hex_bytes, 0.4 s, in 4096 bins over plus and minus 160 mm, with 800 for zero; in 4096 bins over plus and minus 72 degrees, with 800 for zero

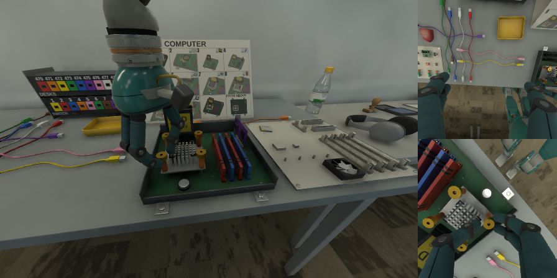R -88 163 206, 0 100 1, -55 1 -83, 21, tips 0 -20 146, 12 19 147, -12 18 146. L -425 -78 258, -1 100 0, 99 1 14, 126, tips 0 75 145, 12 -74 147, -12 -74 147. Base. Head -8 33. Camera 235, 0 54 84, 100 0 0

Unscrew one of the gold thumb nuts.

81680A7FC7F97FCD1CD48800800800800800800800800800800800800800800800000800800800800800800800800800800800800800800
